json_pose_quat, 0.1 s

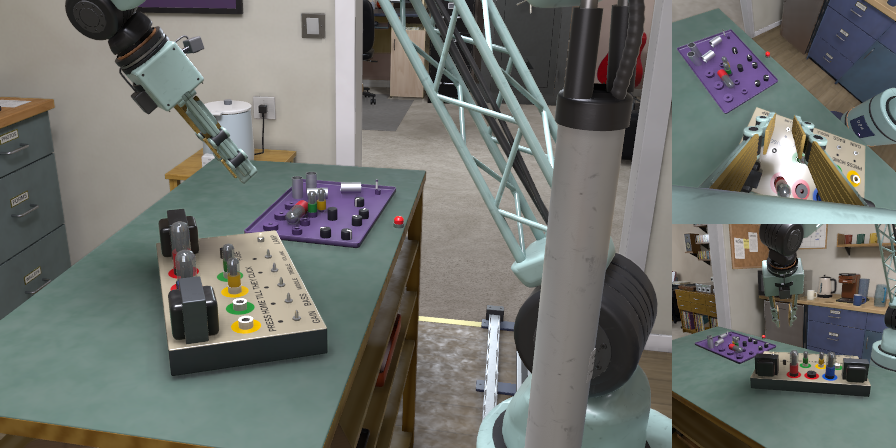R 682 -67 218, -30 -49 -82, -90 43 7, 34. Base. Camera -224 803 595, 58 -73 -37, -79 -62 -1
{"arm": {"position": [0.682, -0.067, 0.218], "rotation": [0.269, 0.518, -0.801, 0.131], "gripper": 0.034}, "base": [0.000, 0.000, 0.000]}

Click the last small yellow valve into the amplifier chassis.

{"arm": {"position": [0.697, -0.117, 0.216], "rotation": [0.232, 0.545, -0.796, 0.121]}}
